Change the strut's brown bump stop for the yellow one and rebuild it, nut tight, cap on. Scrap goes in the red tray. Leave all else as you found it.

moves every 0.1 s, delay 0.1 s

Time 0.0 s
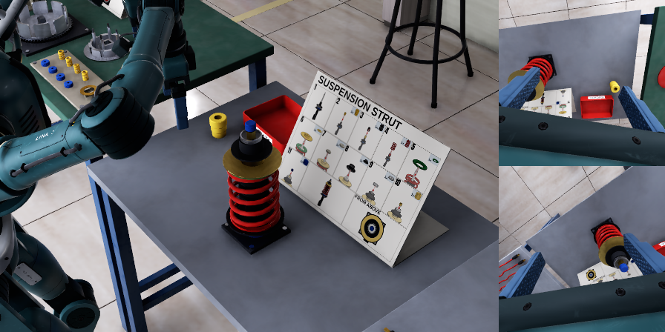C538 R462707554500600500471500596110e451661481 L439707616500600501471499596110e388666670

hold
B505499500
B518495500
B532492500
B540490499
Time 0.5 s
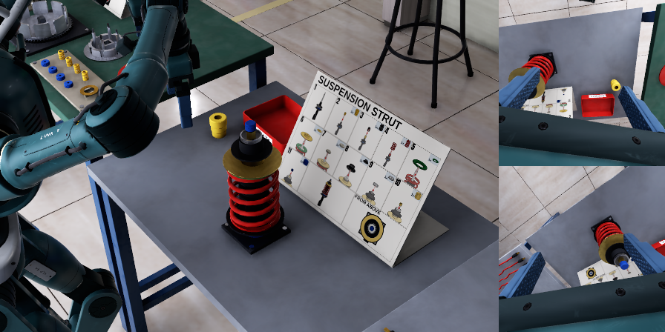C538 R466707555500600500471500596110e454661481 L443707616500600501471499596110e391666670

B537491499
B525493500
hold
hold
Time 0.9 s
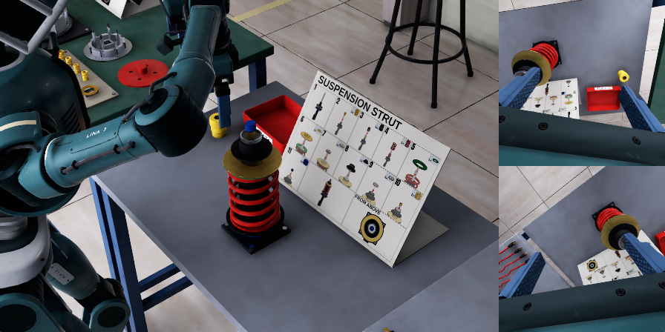C538 R482707555499600500471500596110e470661481 L459708617499600501471499596110e407666671

hold
hold
hold
hold
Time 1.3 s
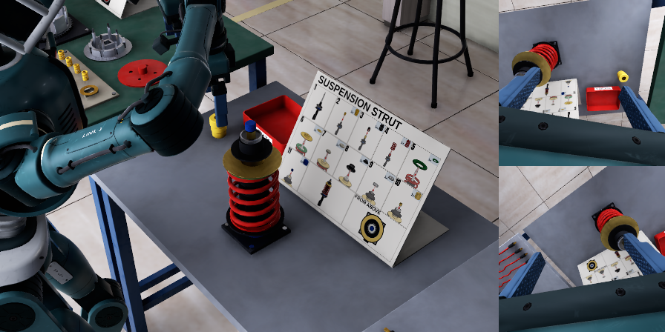C538 R480707555500600500471500596110e469661481 L457708617500600501471499596110e407666671

hold
hold
hold
R502507500499505504470
R503515500498510509500
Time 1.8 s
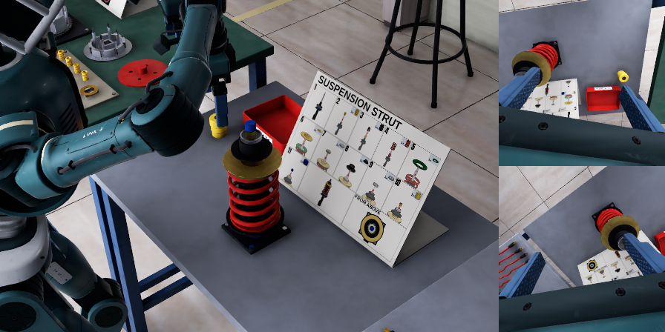C538 R480707555500600500471500596110e470661481 L457707617500600501471499596110e407666671

R504519501497512511500
R504519501497513512500
R505519501498513512500
R506519501499513512500
